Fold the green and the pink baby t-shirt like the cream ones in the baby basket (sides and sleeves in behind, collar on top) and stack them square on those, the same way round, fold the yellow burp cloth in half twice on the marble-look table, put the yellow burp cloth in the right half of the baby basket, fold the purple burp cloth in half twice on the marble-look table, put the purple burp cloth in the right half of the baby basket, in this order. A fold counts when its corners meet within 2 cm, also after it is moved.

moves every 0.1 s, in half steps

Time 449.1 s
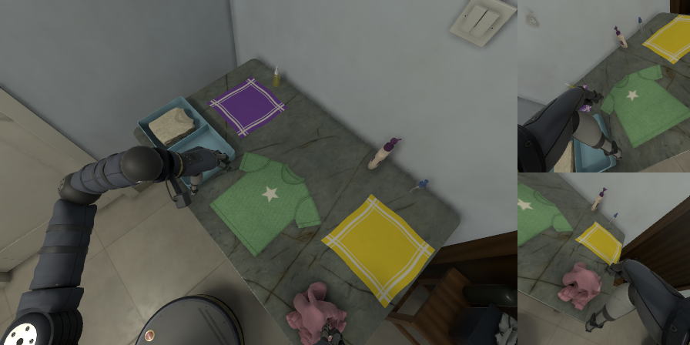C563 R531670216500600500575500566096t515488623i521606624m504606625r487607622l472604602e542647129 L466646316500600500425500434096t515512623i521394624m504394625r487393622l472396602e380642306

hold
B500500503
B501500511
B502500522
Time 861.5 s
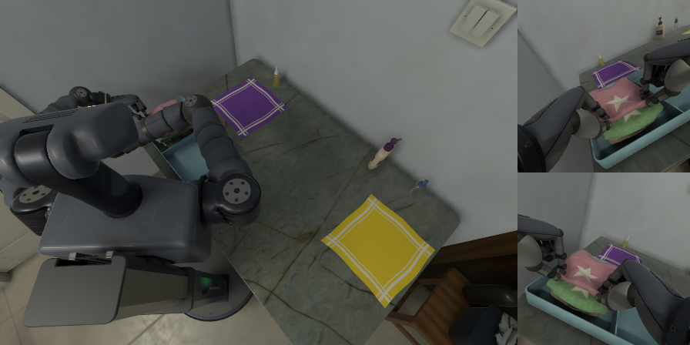C563 R393693391494590543569472567000t516537625i517552626m507544564r490542557l478541552e453637369 L376694410540591488422527443000t515463625i517448626m506456564r490457557l478459552e307649332

Rt499478499i498526500m500500508r500498508l501498507 Lt500522500i499474500m500501510r500504507
Rt500475499i499530499m500501507r500499505 Lt500525500i499473500m500501509r500502508l501501506
Rt500481500i499521499l500499504 Lt500518500i499478499m500500505r500501505
Rt500493500m500499504r500500502l500500502 Lt500507500i499491500m500500502r500499503l500501503
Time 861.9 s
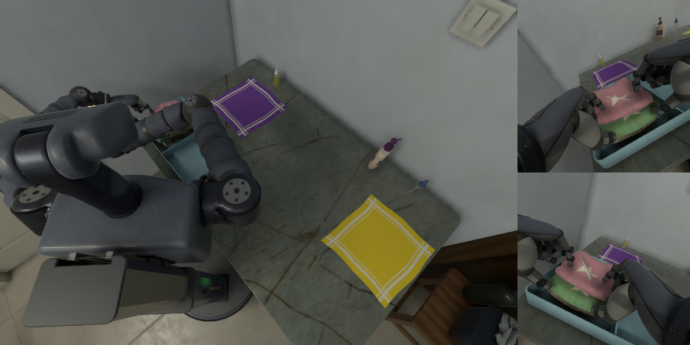C563 R393693391494590543569472567035t515513624i515581625m507545572r490541563l479539558e453637369 L376694410540591488422527443033t515486624i515421625m506457574r490460565l479461558e307649332

Ri500501500 Li500497500
Rr500500502 Lr500500501l500500501
Rr500500502
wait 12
R502492501 L500490500
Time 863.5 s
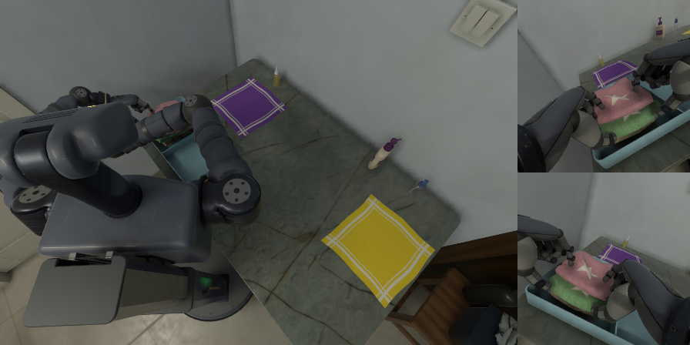C563 R393693391494590543569472567034t515513624i515581625m507543575r490540566l478539559e453637369 L376694410540591488422527443034t515487625i515420625m506457574r490460566l479461560e307649332

R503480500e503482503 L500480500
R501470498e503468503 L500470500
R504464498499500502500e500464503 L500464503
R507466498e509468505 L501464508499498502500e500492503
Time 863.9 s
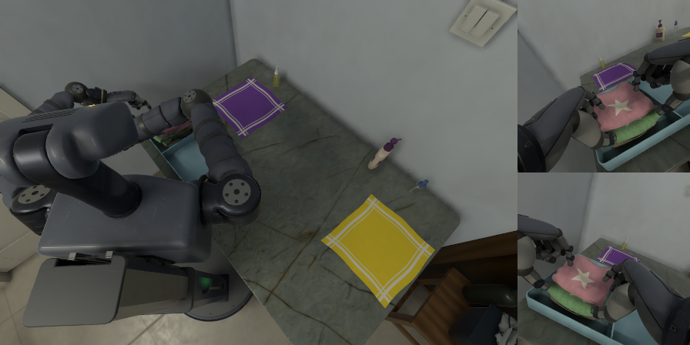C563 R394687390494590543569473567034t515513624i515581625m507543575r490540566l478539559e453631370 L376688410540591488422527443034t515487625i515419625m506457574r490460566l479461560e307646332

R513472500497502503500e515476507 L502472513497496503500e504482514
R523478507493504505500e529482512 L508476525495496506500
R536482510492504506500 L510480537494494508500
R548486514491504508500 L517486548494494508500
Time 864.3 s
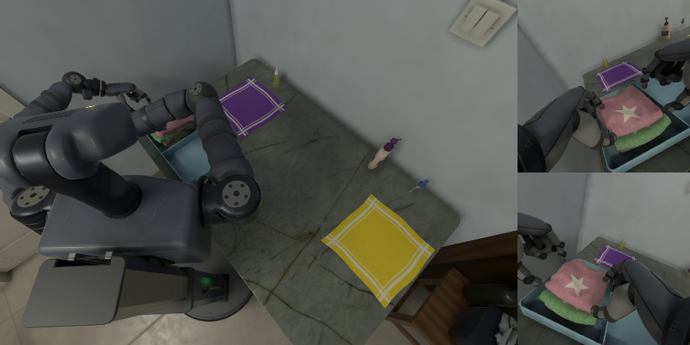C563 R398682391491591540572478566034t515513624i515581625m507543575r490540566l478539559e460627373 L377682416537592486423522440034t515487625i515419625m506457574r490460566l479461560e309643337

R553490518491504508500 L520490554494494508500
R550494518492504506500 L521492552494494508500
R548496517494504508500 L520494548494494508500
R544502516494502508500 L518502544494496508500
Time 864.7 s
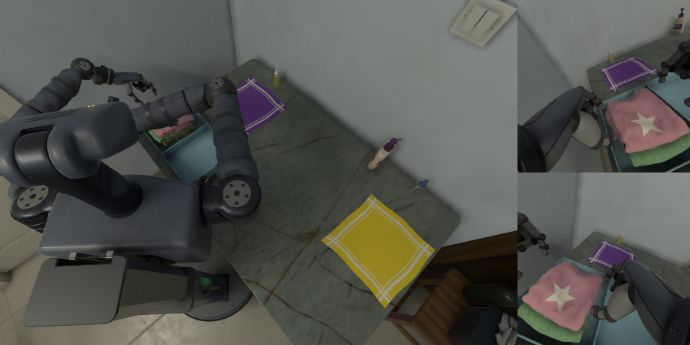C563 R409681395487593534575487565034t515513624i515581625m507543575r490540566l478539559e473627376 L381681427533593482425514435034t515487625i515419625m506457574r490460566l479461560e318641348

R540508518494500508500 L519508542492498509500
R538514517492500509500 L522514542492500509500e553490542
R537518518492500509500 L521518541495500509500e553490539
R533520517492500506500 L519520534495500509500
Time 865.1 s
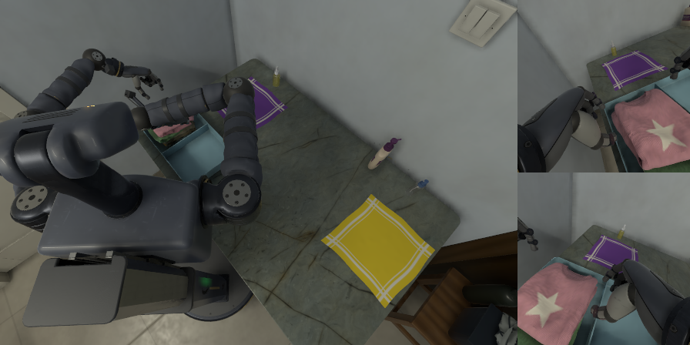C563 R418684399481594529575495566034t515513624i515581625m507543575r490540566l478539559e486629378 L386684436527594477425505434034t515487625i515419625m506457574r490460566l479461560e330639358

R528520513493500505500 L517518530495500506500
R521516510496500505500 L513516522496500505500
R513512506497500503500 L508514515499500504500
R506506502
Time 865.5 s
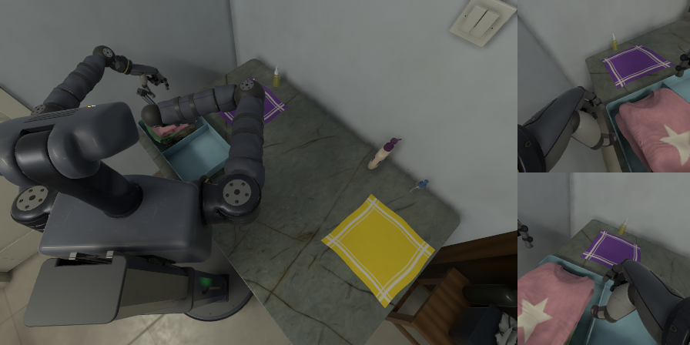C563 R423687401477594525575500566034t515513624i515581625m507543575r490540566l478539559e492631377 L388687441523594474425500434034t515487625i515419625m506457574r490460566l479461560e339640363

L502502501
R500500500
hold
Rt500504500i500496500 Lt500496500i500504500
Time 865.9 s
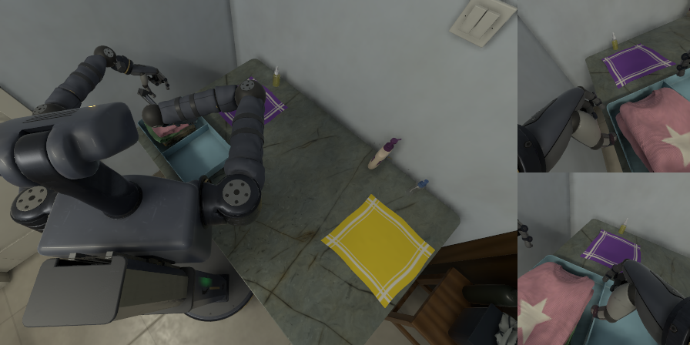C563 R423688401478594525575500566034t515513624i515581625m507543575r490540566l478539559e493631377 L389688442523594474425500434034t515487625i515419625m506457574r490460566l479461560e340640364

R500504500t500512500i500488500 L500502500498500499500t500488500i500512500
R500506500502500501500 L500506500t500488500
R498510499t500503500i500496500 L500512500497500497500t500499500i500502500
R501516498502500501500t500505499i500494499m500500499r500500499 L500516500t500493499i500507499m500500499r500500499l500500499
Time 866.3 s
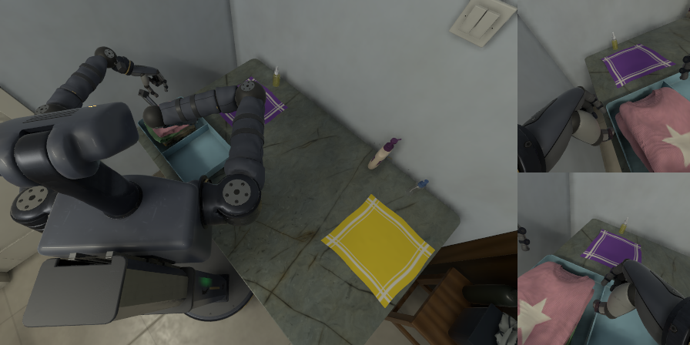C563 R423689401477594526575500566019t515523625i515570625m507543575r490540566l478539559e493632377 L388689442524593473425500434019t515477625i515429625m506457574r490460566l479461560e341641364

R500520500t500502500i500497500r500499500 L500518500497500497500t500497500i500504500m499500500r499500500l501500500
R500520500502500501500t500504500r500499500 L500520500495498496500t500494499i500505499
R500520500503500503500t500503500i500497500r500500501 L501522498495500496500t501487497i501513497m500500498r500500498l500500498
R500522500t501513497i502488497m500500498r500501498l500500498 L500522500495500496500t500496499i500504499m501500500r501500500l500500499
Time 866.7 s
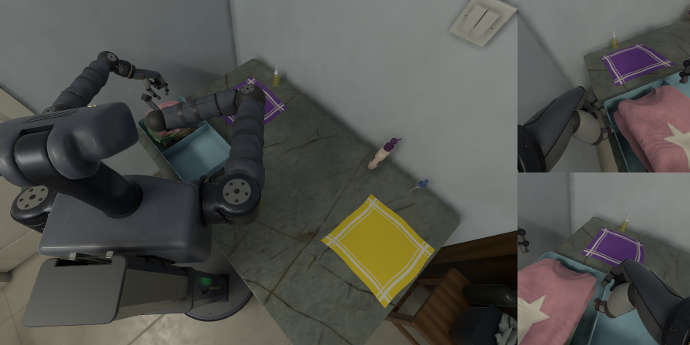C563 R423694401476593527575500566014t515526624i515567625m507543574r490540566l479539559e493635377 L389694441526592470425500434009t515471624i516436624m506457573r490460565l479461559e343644365

R500520500502500501500t500503499i500497499m499500500r500501500l501500500 L500520500495500496500t501492498i501508498m500500498r500500498l500500498
R500520500502500501500t499498501i499503501 L501520498497500497500t499507502i499493502m500500502r500500501l500500502
R500522500m500500502r500500501l500500501e500506500 L501520498i499493502
R499520502i499504501 L501520498r500500502
